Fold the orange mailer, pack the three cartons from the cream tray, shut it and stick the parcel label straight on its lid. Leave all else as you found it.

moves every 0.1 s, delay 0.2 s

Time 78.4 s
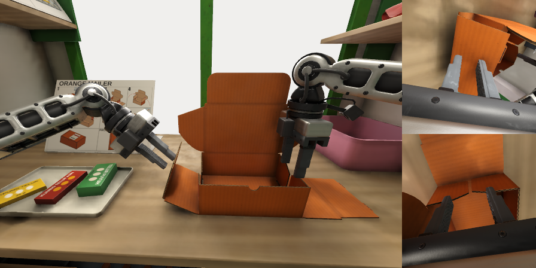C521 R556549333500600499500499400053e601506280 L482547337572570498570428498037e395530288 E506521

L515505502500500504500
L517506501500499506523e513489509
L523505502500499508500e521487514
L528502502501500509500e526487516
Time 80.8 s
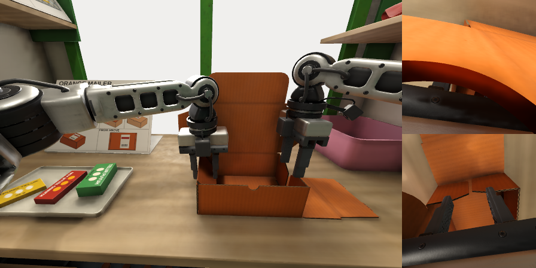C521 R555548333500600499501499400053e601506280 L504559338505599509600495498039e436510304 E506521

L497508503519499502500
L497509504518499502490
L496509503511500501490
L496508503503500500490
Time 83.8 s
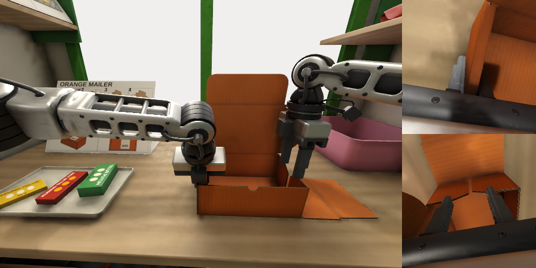C520 R555549334500600500501500400053e601507280 L501565338503592540600498497013e429508303 E506521

L499509505505500501495
L499510505505500500495
L499511505505500500495
L499512505
L498513505
L498515505
L498518505
L497520505
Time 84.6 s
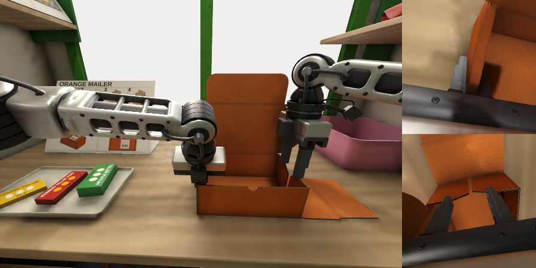C520 R555549334500600500501500400053e601507280 L501565338501592540600500498009e430508302 E506521

L497522505
L496523505
L496525505
hold
hold
L500502502500500500500
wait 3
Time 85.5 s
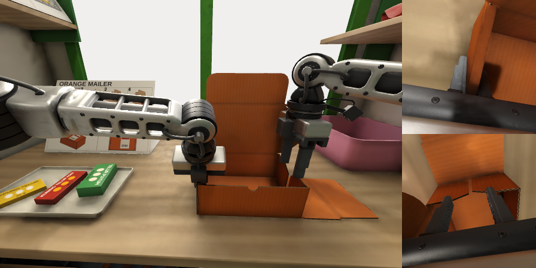C521 R555549333500600499501499400053e601506280 L501564338501592539600500498009e430507302 E506521

L500501501500500500500
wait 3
L500504502501500500504
L498514504503500500500
L497524505506500500500
L497526505
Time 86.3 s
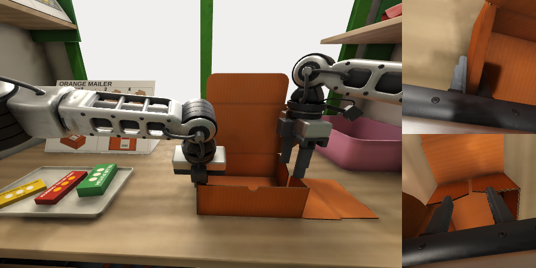C521 R555549333500600499501499400053e601506280 L501565338501592539600500497009e430508302 E506521

R501511500 L497526505505500500508
L498526504
hold
L498526504
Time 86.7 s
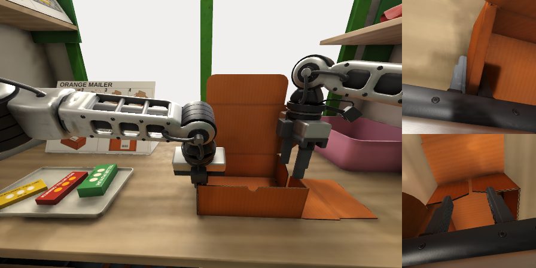C520 R555549334499600500501500400053e601507280 L501565339502591541600499498010e429508303 E506521

hold
hold
L500502502499500500500
hold
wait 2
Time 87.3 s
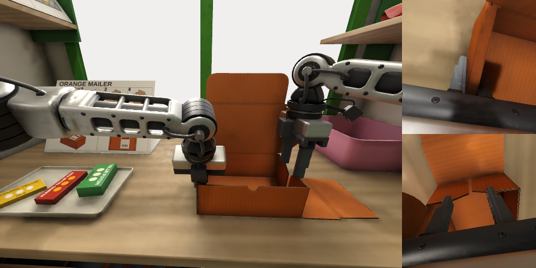C521 R555549333500600499501499400053e601506280 L501564338501593538600499498010e430508302 E506521

L500501501500500500500
hold
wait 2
L500502501500500500510
L500511503503500500500
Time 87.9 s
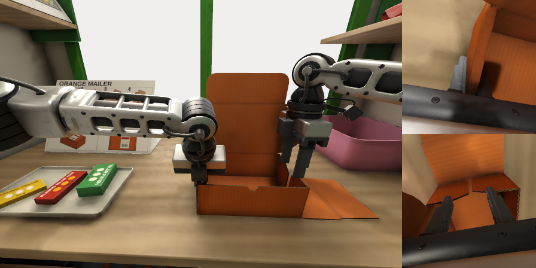C521 R555549333500600499501499400053e601506280 L501564338501592538600499498010e430508302 E506521

L499524504506500500500
L499528503505500500500
L498529501
L498529501501500502492
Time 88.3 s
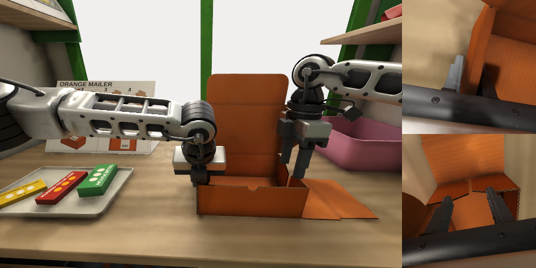C520 R555549334500600500501500400053e601507280 L501564339502591542600498498020e429508303 E506521

hold
L497528503504500503500
hold
L497528503504500503497
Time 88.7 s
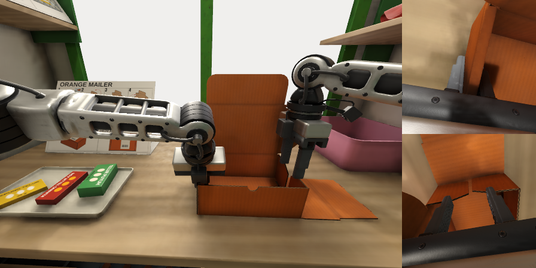C520 R555549334500600500501500400053e601507280 L501565339504591541600497498014e429509303 E506521

L497528503504500503497
L497528503504500503497
L497528503504500503497
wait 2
L498517503
R501511500497500500504 L499509503504501503500
R501510501 L499506504
R501510502 L499505504504500502506
hold
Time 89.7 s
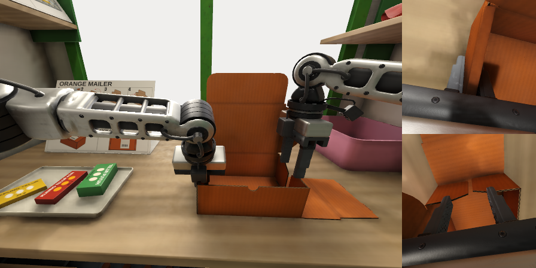C521 R555549334499600499501499400056e601506280 L501564339503591540600498497015e429508302 E506521

L500505503
L500506503
L500507503
L500510503
L499513503503500501490
L499514503
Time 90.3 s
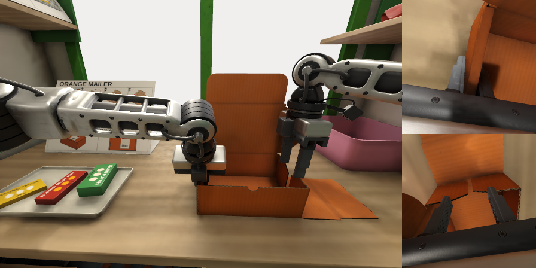C521 R555549334499600499501499400056e601507280 L501564339503591541600498497013e429508302 E506521

L499515503503500501494
L499516503503500501495
L498517503503500501495
L498518503
L498520503
L498522503
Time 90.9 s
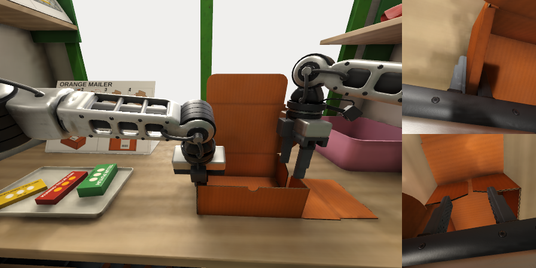C520 R555549334499600499501499400056e601507280 L501564339503591541600498497010e429508303 E506521

L498524503
L497526503
L497527503503500501508
L498527503
L499527503
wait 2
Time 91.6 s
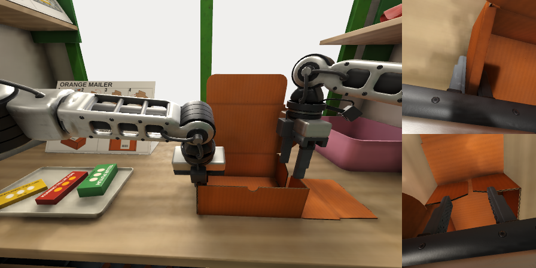C520 R555549334499600499501499400056e601507281 L501565339503591541600498498010e429509303 E506521

hold
L498525503503501502490
L497524503
L496524503
L495523503
L494523503
L493523503
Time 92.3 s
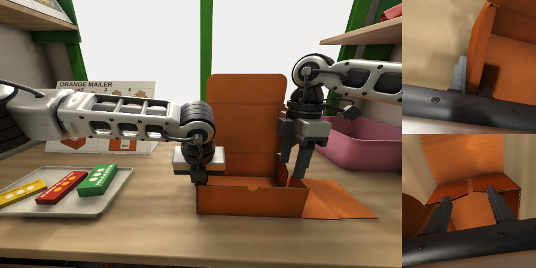C520 R555549334499600499501499400056e601507280 L501564339503591541600498497010e429509303 E506521

hold
L492523504
hold
L491524504
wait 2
R502505500 L493523503
R503500498 L495523503503500501504
R503493495 L497523503
R504487493499499500500 L499522503
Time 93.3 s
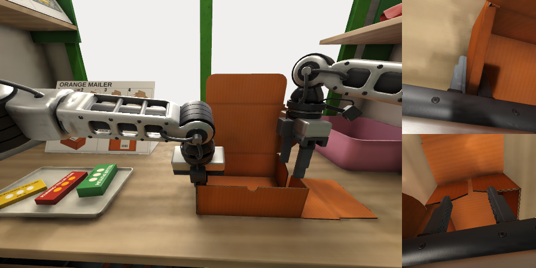C520 R555549334499600499501499400057e601507280 L501564339502591541600499497010e429508303 E506521

R508486494500495502500
R513489495502490505488 L499522503
R516493495505481509500
R517496495507474512476
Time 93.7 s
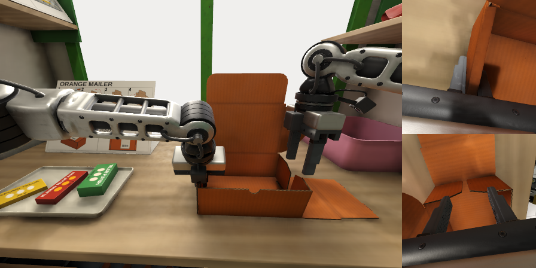C520 R558543330498600498504498400057e603505278 L501564339503591541600498497010e429509303 E506521

R519499496507472513500
R519500497507471513463
R519502497507470514500
R519504497507471514481
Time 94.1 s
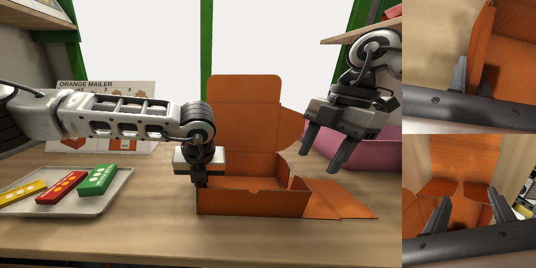C520 R565541327481598504537511408057e614511270 L501564339503591541600498497010e429509303 E506521

R518507498508471514500
R516510498508470514493e509515490
R514514499507470514500e505513495
R512518500507471513500
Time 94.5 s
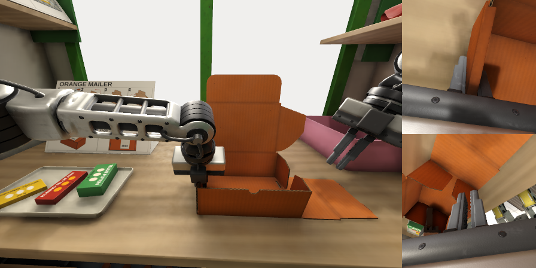C520 R574541326459591502569532435008e621519263 L501564339503591541600498497010e429509303 E506521

R509520502508471513500
R507519502508472513500
R505516502506477511500
R504511501504484507500
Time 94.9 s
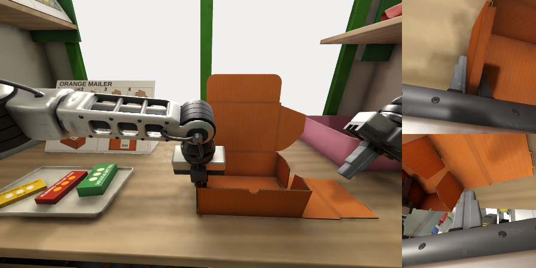C520 R579548325442581490580554474000e622525263 L501564339503591541600499497010e429508303 E506521

R502506501502492503500
hold
R500502502
hold
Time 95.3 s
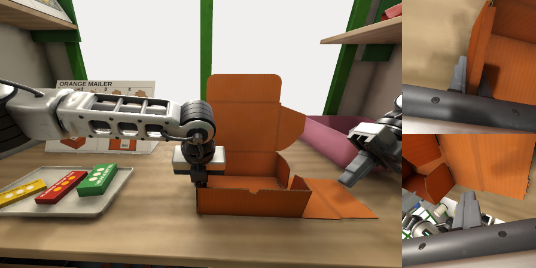C521 R581552325437575479576564498000e621529267 L501564339503591541600499497010e429508303 E506521

hold
hold
R500502503
R501503503
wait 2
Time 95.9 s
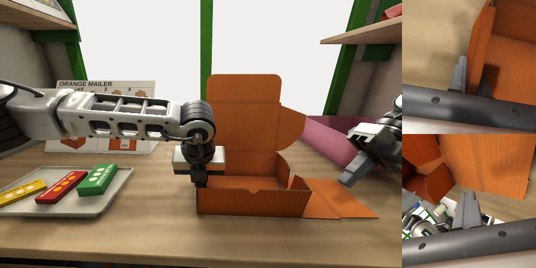C520 R581552325437575479577564498000e620529267 L501564339502591541600499497009e429508303 E506521

hold
L500522503503500500490
hold
hold
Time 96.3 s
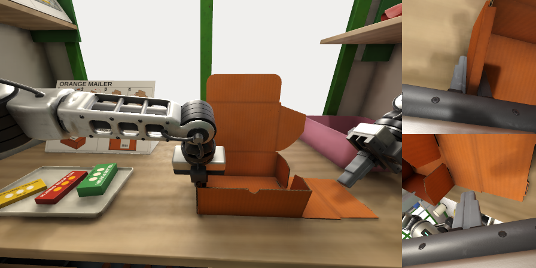C520 R581553325437575479577564498000e620529267 L501564339502591541600499497009e429508303 E506521

L500522504504500501500
L500523504506500501500
L500523505507500500500
L500523505509500500500
hold
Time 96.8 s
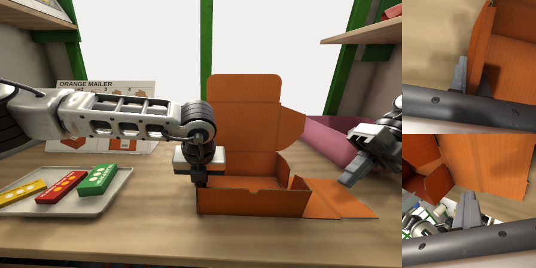C520 R581553325437575479577564498000e620529267 L501564339502591541600499497009e429508303 E506521

L500523506510500501500
hold
hold
hold
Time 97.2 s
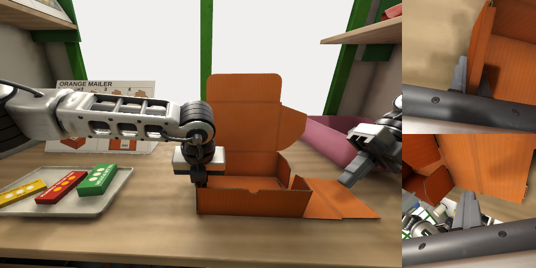C520 R581553325437575479577564498000e620529267 L501564339503591542600499496009e429508303 E506521

L499522505507499501508
L498520504506499501500
L497519505507499505500
L495518506508499508510
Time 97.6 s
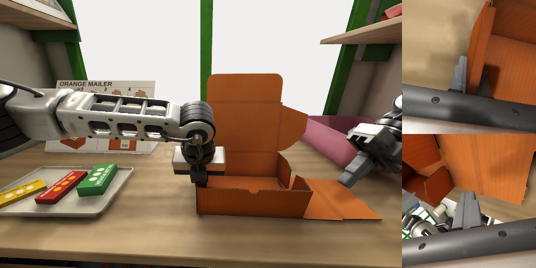C520 R581553325437575479577564498000e620529267 L501564339503591542600499496009e429508302 E506521

L493517507510499510506
L491516508511499513513
L492518506509499513500
L491518506508498513513
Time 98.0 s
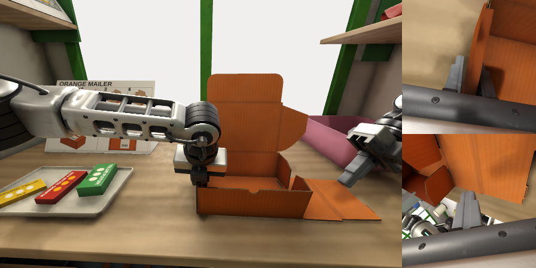C520 R581553325437575479577564498000e620529267 L500564340496589545600507495018e431507303 E506521

L491519505507499513500
L492519505507499512510
L494521504506499509500
hold
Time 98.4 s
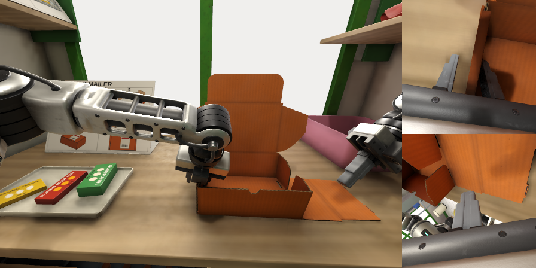C521 R581553325437575479577564498000e620529267 L498563340484586549598521495041e436505303 E506521

L496523504e508503502
hold
hold
hold
